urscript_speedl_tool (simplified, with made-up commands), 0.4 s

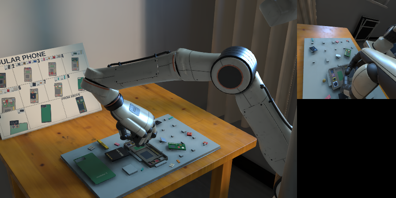R -44 712 1075, -10 97 23, 99 12 -9, 0, tips 24 52 155, 26 79 157, 9 64 89, -14 61 79, -31 59 72. Camera 1511, 0 45 89, 100 0 0

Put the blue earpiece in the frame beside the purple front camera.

speedl(in_tool([0.082, -0.002, 0.020, -0.28, 0.28, 1.36]), a=5)
rq_move(255)
set_thumb([0.000, 0.000, 0.000])
set_index([0.000, 0.000, 0.000])
set_middle([0.000, 0.000, 0.000])
set_ring([0.000, 0.000, 0.000])
set_little([0.000, 0.000, 0.000])
